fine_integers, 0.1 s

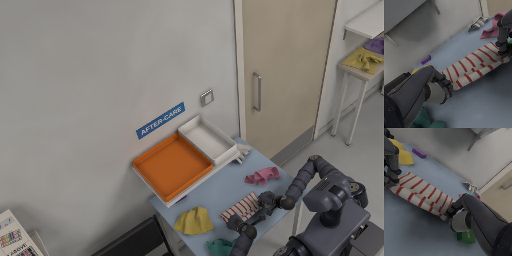R 432 -14 35, 20 11 -97, 98 -7 19, 0, tips 10 48 120, 19 54 125, 3 59 127, -13 49 122, -27 51 109. L 444 160 35, 18 -13 -97, -98 7 -19, 0, tips 15 -41 124, 21 -55 126, 4 -53 125, -12 -49 121, -27 -50 110. Base. Camera -274 777 1763, 60 -37 -71, -63 -77 -13
43182,-1410,3459,22263,21053,3392,0,975,4836,12009,1911,5369,12514,307,5947,12701,-1263,4864,12163,-2736,5084,10907,44402,15964,3524,-20882,22617,-3479,0,1485,-4092,12395,2131,-5469,12579,414,-5310,12532,-1224,-4875,12134,-2714,-5042,10953,0,0,0

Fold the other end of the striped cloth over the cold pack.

43213,-1399,2851,22197,20999,3539,0,1907,7228,10689,1978,3497,11637,489,4594,12042,-1262,4900,12162,-2741,5124,10907,44433,15974,2813,-20795,22545,-3572,33,1499,-4377,12333,2049,-5220,12450,496,-5320,12472,-1225,-4869,12135,-2705,-5040,10954,4,0,0
